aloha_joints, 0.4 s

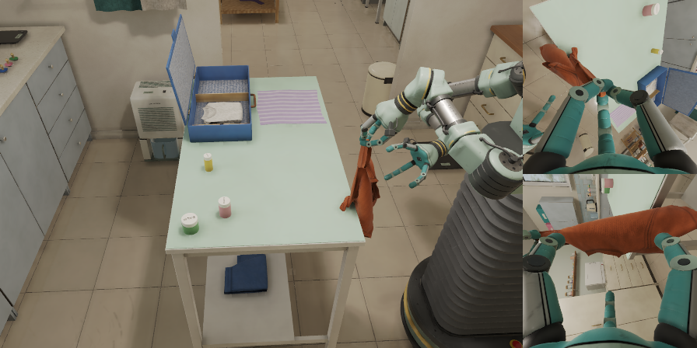R joints 48 43 -92 139 -8 -85 -42, 466 -70 954, 90 41 -18, -34 39 -85, 137, tips 0 -76 147, 66 38 147, -67 39 147. L joints 97 15 -76 90 102 -105 -63, 614 -15 1128, 51 -19 -84, 85 22 47, 0, tips 0 0 145, 9 2 146, 1 -13 146. Torso joints 376. Base. Camera 944 952 1855, -2 -75 -66, -100 4 -1
[1.688, 0.263, -1.321, 1.578, 1.786, -1.832, -1.096, 0.00, 0.000, 0.000, 0.145, 0.009, 0.002, 0.146, 0.001, -0.013, 0.146, 0.831, 0.752, -1.610, 2.420, -0.139, -1.484, -0.729, 0.96, 0.000, -0.076, 0.147, 0.066, 0.038, 0.147, -0.067, 0.039, 0.147, 0.376, 0.000, 0.000, 0.000]

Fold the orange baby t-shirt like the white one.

[1.697, 0.264, -1.320, 1.582, 1.796, -1.839, -1.090, 0.34, 0.000, -0.026, 0.124, -0.029, 0.017, 0.111, 0.030, 0.017, 0.110, 0.934, 0.727, -1.509, 2.474, 0.093, -1.563, -0.778, 0.69, 0.000, -0.064, 0.148, 0.050, 0.029, 0.148, -0.051, 0.029, 0.148, 0.377, 0.000, 0.000, 0.000]
